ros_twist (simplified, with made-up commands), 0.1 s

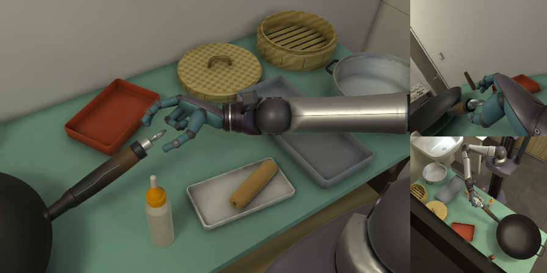R 513 108 1051, 0 94 -34, 96 10 27, 57, tips 15 10 124, 23 83 125, 6 81 125, -10 40 62, -22 39 56. Base. Camera 13 307 1620, 57 -36 -74, -52 -85 1

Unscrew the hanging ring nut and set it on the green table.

twist: {linear: {x: 0.001, y: 0.002, z: -0.009}, angular: {x: -0.04, y: 1.52, z: -0.53}}
gripper: {position: 0.056}
thumb: {thumb_x: 0.000, thumb_y: 0.000, thumb_z: 0.000}
index: {index_x: 0.000, index_y: 0.000, index_z: 0.000}
middle: {middle_x: 0.000, middle_y: 0.000, middle_z: 0.000}
ring: {ring_x: 0.000, ring_y: 0.000, ring_z: 0.000}
little: {little_x: 0.000, little_y: 0.000, little_z: 0.000}
cmd_vel: {linear: {x: 0.000, y: 0.000}, angular: {z: 0.00}}
